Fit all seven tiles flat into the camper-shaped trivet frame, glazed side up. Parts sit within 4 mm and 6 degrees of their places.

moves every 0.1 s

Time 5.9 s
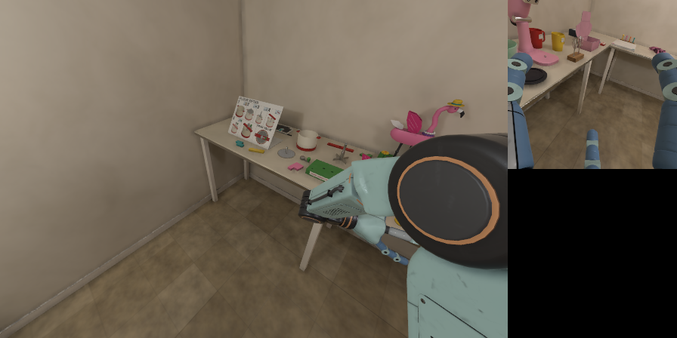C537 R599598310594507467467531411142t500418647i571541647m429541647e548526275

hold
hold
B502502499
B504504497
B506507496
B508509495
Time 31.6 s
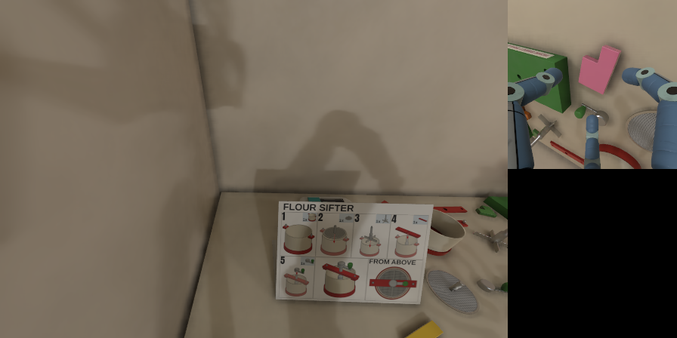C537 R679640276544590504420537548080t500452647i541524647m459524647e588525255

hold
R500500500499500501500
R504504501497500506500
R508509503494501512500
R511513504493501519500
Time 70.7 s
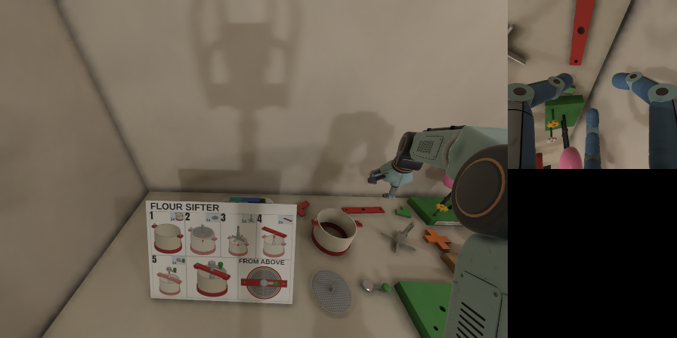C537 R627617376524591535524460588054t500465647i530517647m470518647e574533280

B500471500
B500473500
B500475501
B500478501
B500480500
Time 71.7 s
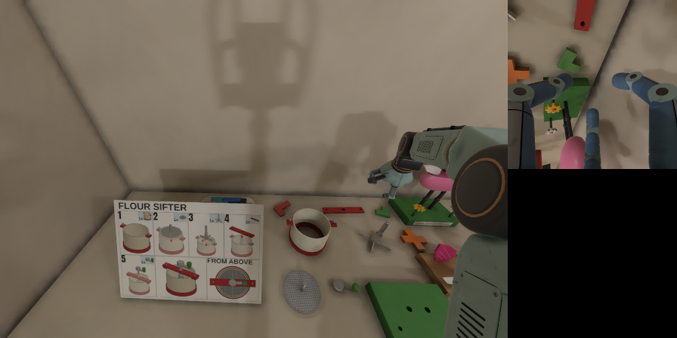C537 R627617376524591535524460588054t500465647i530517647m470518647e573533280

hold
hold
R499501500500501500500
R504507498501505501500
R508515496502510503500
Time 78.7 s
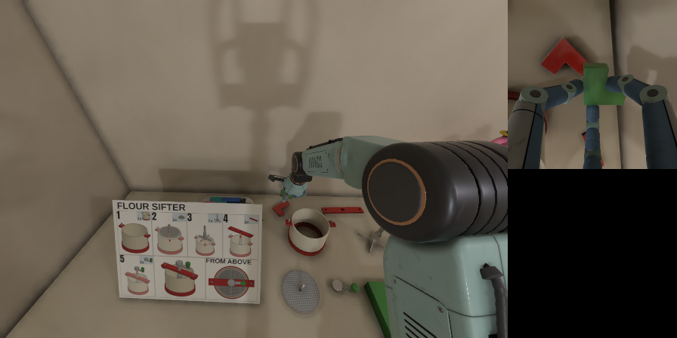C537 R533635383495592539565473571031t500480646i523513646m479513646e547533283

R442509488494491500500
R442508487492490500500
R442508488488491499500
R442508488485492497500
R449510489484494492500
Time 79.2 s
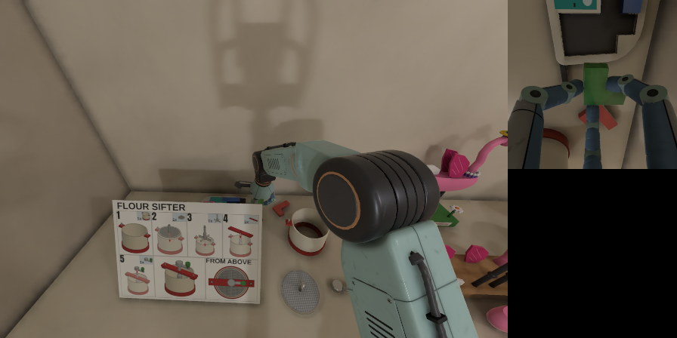C537 R502640375495598518551487585031t500480646i523513647m479513646e535540289

R455512489485496488500
R472514493491498490500
R485515497495499494500
R496509499498500498500
hold
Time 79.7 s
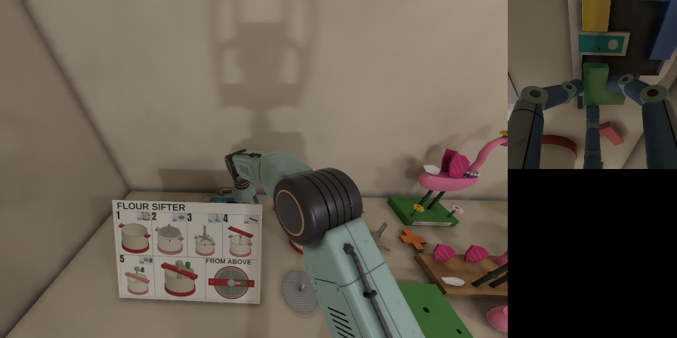C537 R491646372508600505548492588031t500481646i523513647m479513646e523553296

R500500500
Rt501504498m510498496
hold
R500504500500499500500
R500507499
R499508499500499500500
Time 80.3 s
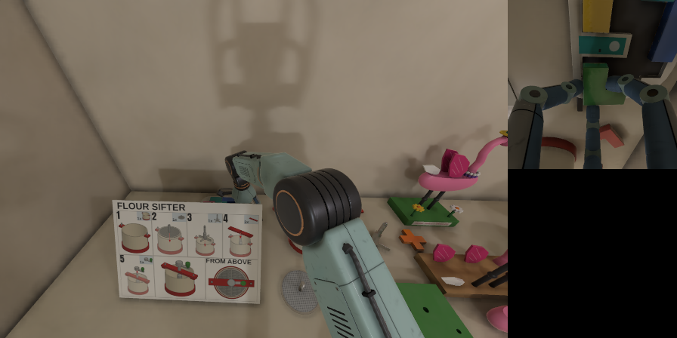C537 R491647372508600505547492588031t500480646i523512647m479513646e523553296

R499507500
R500505500
R500504500
hold
R500501500
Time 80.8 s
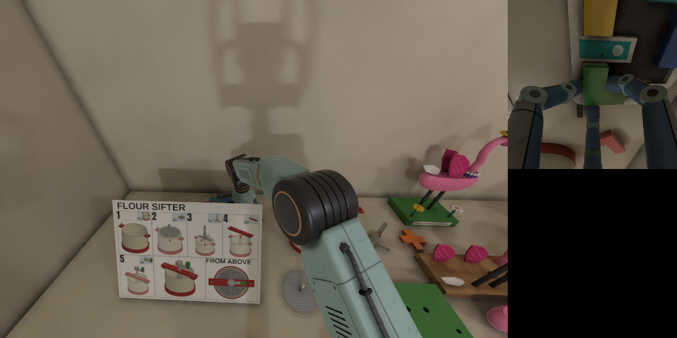C537 R491651372508600505546492588031t500480646i523512647m479513646e522554297

hold
hold
Rt501503499i491497497m507498498
Rt500501499i497499499m502499499
Rt500499500i501500500m499501500
Rt500497500i503501500m498502500
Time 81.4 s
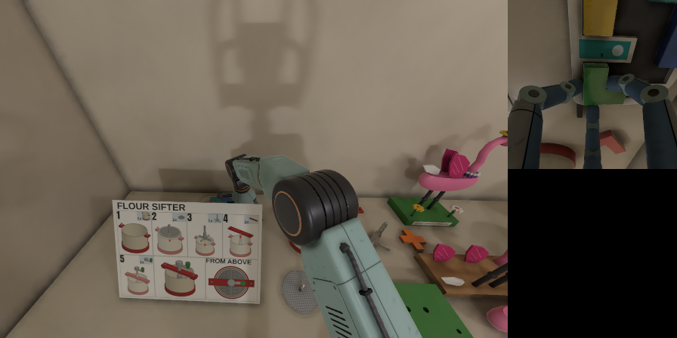C537 R491651372508600505546492588034t500479646i524513647m478514646e522554297

Rt500495500i504502500m496503500
Rt500489500i506504500m494503500
Rt500491501i503502500m496501500
Ri500501500
Rm499500500
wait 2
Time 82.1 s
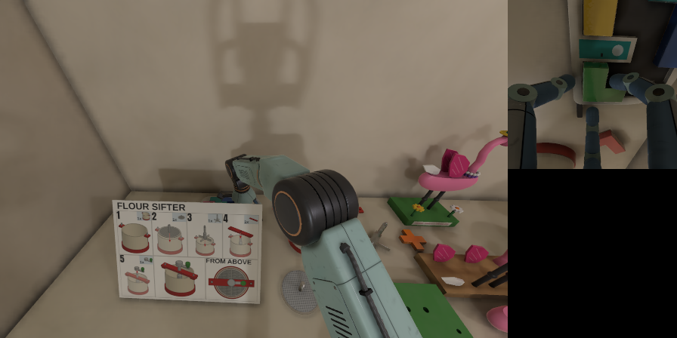C537 R491651372508600505546492588048t500468647i528516647m473516646e522554297

R502500500
R504500500
R503500500
R502500500
R502500500
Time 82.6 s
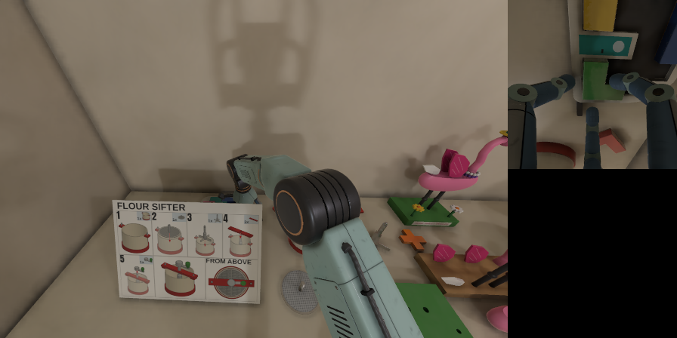C537 R492651372508600505546492588048t500468647i528515647m473516646e523554297

hold
hold
hold
R499500500i499502499
R498500500
R498500500i499502500
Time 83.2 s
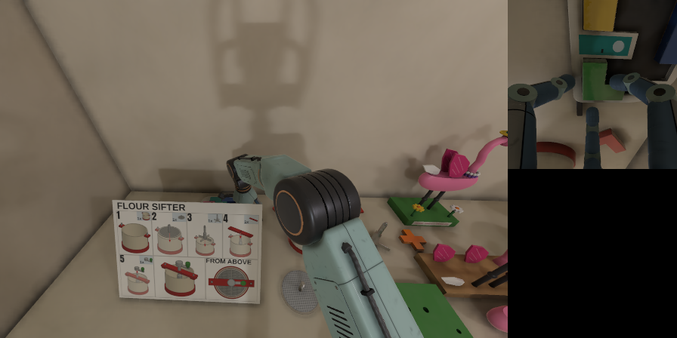C537 R492651372508600505546492588048t500468647i528516646m473516646e523554297

Ri499500500
Ri500499500
Ri500499500
R500499500t500494500i505502500m495503500
R500494500t500483500i515508500m486508500
R502487500500500501500i514508500
R509480500502501504500
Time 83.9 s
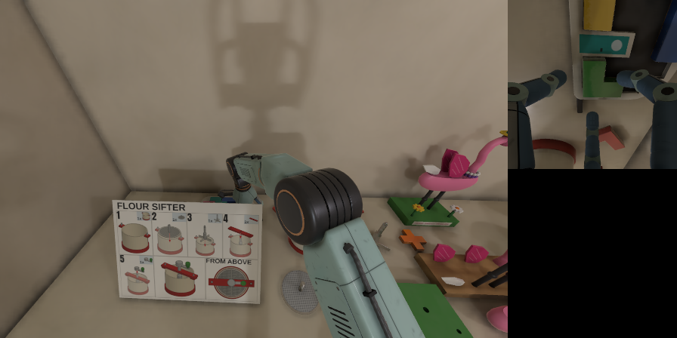C537 R492648372507600505546492588073t500454647i538522647m462522647e523552296

R519475500505503506500m496502500
R533469500510505509500m498501500
R543467499513507510500
R549468496514508508500
R552470495514508505500
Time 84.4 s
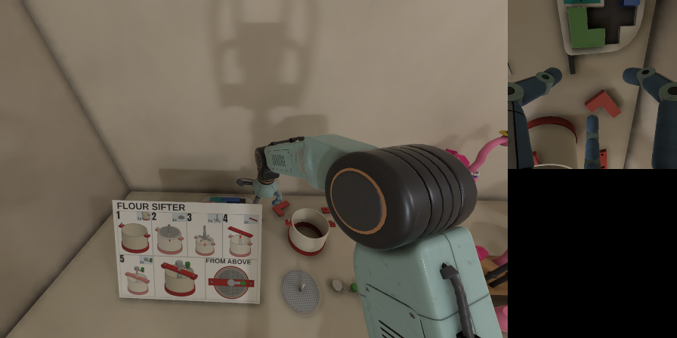C537 R507634372494598521555485582081t500451647i542524646m459524646e538533282

R554472493513507502500
R554476491510507500500
R555480488507507498500
R555483485504506497500
R554485483502504496500
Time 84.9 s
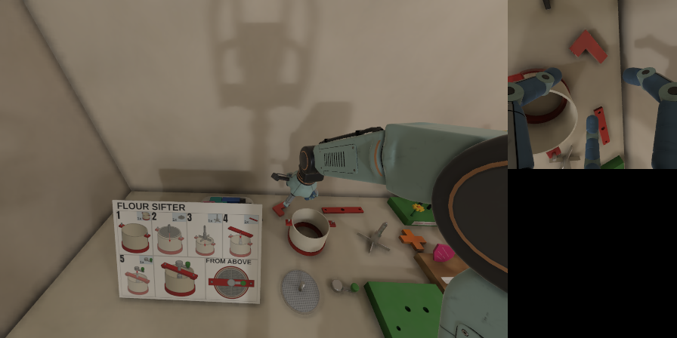C537 R540619367497591541566471569081t500451647i542524646m458524646e549520264

R556487481501504495500
R556490479499503495500
R555493478498502494500
R554496477497502493500
R554497476497501492500
